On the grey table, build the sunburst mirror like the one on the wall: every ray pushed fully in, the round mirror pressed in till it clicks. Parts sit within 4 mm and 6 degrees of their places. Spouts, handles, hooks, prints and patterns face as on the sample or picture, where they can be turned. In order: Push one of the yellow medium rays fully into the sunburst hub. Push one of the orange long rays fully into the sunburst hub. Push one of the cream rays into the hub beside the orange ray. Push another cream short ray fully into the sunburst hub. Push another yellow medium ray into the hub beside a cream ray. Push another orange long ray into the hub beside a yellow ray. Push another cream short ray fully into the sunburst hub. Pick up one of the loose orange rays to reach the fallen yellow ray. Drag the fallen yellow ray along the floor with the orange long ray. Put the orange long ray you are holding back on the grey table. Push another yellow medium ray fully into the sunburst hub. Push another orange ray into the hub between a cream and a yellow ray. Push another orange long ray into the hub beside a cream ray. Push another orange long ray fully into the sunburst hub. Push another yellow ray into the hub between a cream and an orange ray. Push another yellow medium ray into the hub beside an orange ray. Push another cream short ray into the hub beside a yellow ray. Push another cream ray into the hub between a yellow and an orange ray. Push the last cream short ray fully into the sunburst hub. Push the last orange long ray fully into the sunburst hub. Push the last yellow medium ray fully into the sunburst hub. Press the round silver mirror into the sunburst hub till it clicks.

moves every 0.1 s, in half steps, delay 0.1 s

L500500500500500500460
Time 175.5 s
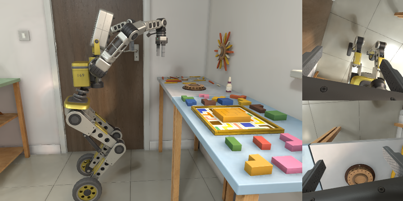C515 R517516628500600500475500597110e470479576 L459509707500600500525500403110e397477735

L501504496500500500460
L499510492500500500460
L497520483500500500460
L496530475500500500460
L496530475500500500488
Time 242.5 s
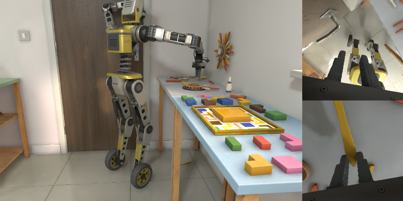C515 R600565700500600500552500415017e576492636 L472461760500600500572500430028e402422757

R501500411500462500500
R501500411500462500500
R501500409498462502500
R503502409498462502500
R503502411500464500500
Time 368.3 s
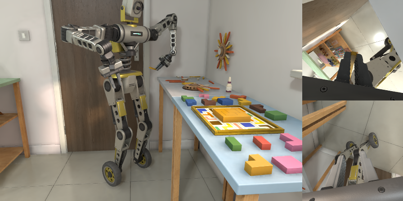C515 R457550526520592534419535454028e390483551 L512553747430572504550553431010e544442747

L556522495491524480500e490500509
L593532489481538466500e481500517
L618534483475548457500e474502524
L623524480472550459500e471506528
L613514478471546465500e471512530
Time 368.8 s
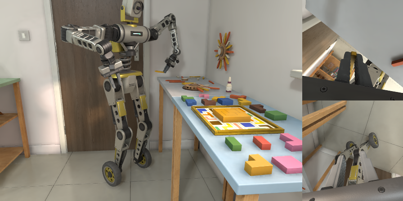C515 R457550526520592534419535454028e390483551 L534560744454588510536529411010e541443750

L599506480472538473500e471516530
L582500483475532480500e475522526
L563496486480524485500e483518519
L542496491488516490500e490512512
L521498495493508495500
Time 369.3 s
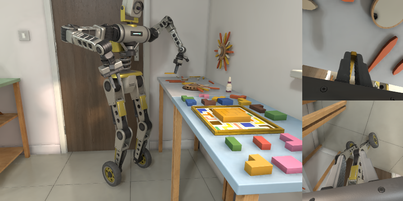C515 R457550526520592534419535454028e390483551 L556561740475597500510502401010e534447757

L507500497
hold
hold
L500512500
L500526500
L500540502
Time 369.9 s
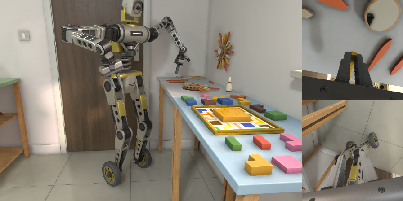C515 R457550526520592534419535454028e390483551 L558561739477597498508500400010e534449758

L500546502
L500540500
L498532500
L500522500
L500516500500502500509
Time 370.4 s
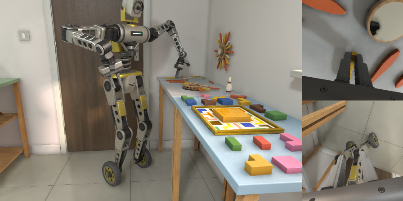C515 R457550526520592534419535454028e390483551 L558572739476597498508500400010e540456758

hold
L500502500
hold
hold
hold
L500494500500500500504
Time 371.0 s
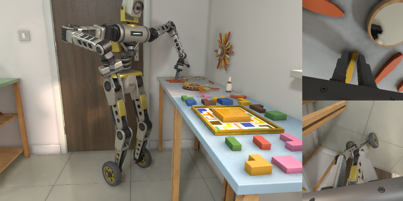C515 R457550526520592534419535454028e390483551 L558574739476597498507500400019e541458758

L500490500
L500484500
L500478498
L504468488500500498500
L506464475501500496510
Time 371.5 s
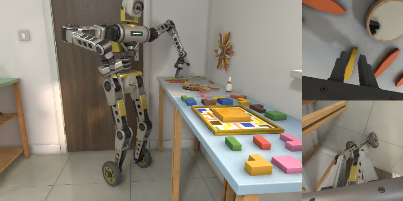C515 R457550526520592534419535454028e390483551 L558571739476597498507500400023e539455758

L512474451501500494500
L518488428501502492500
R500500500 L525496409500504490500
L529500399500504488500
L530502394501504484500
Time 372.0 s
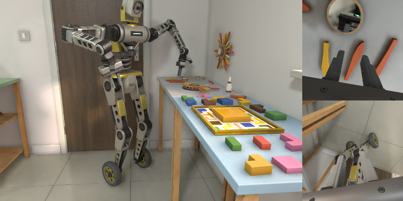C515 R457550526520592534419535454028e390483551 L563565721484599499505500400033e541454757

L530502394501504484500
L530504395500504486500
L527508401500504488500
L522516420500502490500
L516520442499502492500
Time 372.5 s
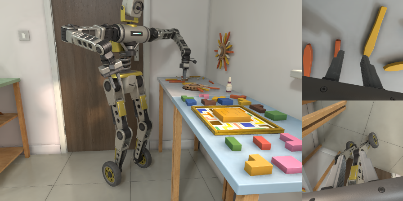C515 R457550526520592534419535454028e390483551 L570566693497600500501500400033e551473753

L510516465
L505510485
hold
hold
hold
hold
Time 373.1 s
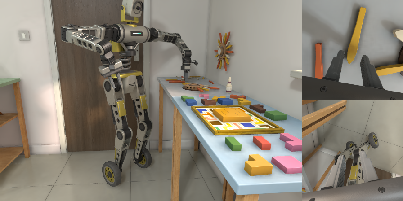C515 R457550526520592534419535454028e390483551 L572570687500600500500500400033e555484749

L500514502
L502526502
L502526502
L500518502
L500510502
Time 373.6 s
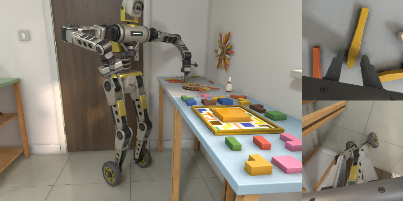C515 R457550526520592534419535454028e390483551 L572574687499600500500500400033e555486749

hold
hold
L500500498500500498482
hold
hold
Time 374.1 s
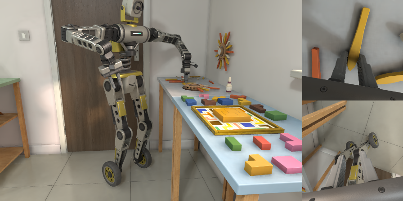C515 R457550526520592534419535454028e390483551 L572575687500600500500500400018e555486749

hold
L500498500
L500490500
L498478498
L493464491
L485456479
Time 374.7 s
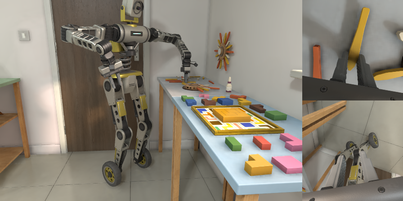C515 R457550526520592534419535454028e390483551 L572572687500600500500500400018e555485749

L471466457500502502500
L456482436
L446492422500502500500e524566453
L440498413
L438500408500504500500
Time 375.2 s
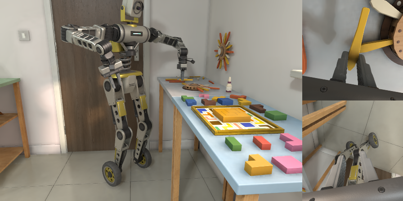C515 R457550526520592534419535454028e390483551 L561565671500600500499500400018e558493744

L438500410500504500500
L438500410500504500500
L439504415500504500490
L451512429
L464520447
